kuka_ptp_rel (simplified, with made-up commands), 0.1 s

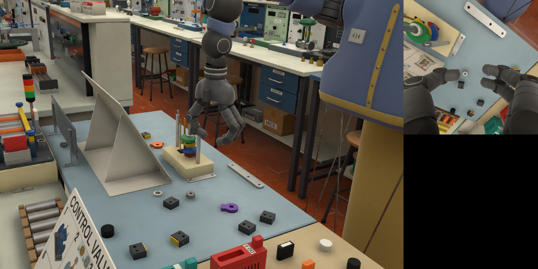R joints 109 25 -114 113 -70 10 59, 676 -51 156, -1 -1 -100, -47 88 0, 41, tips 0 -32 158, 15 31 160, -15 32 160. Torso joints 693. Base. Camera 1207 801 567, -47 -80 -37, -87 49 3

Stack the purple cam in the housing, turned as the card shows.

PTP_REL {A1 -1.77, A2 -1.63, A3 0.68, A4 -1.49, A5 -0.54, A6 -0.63, A7 7.93}
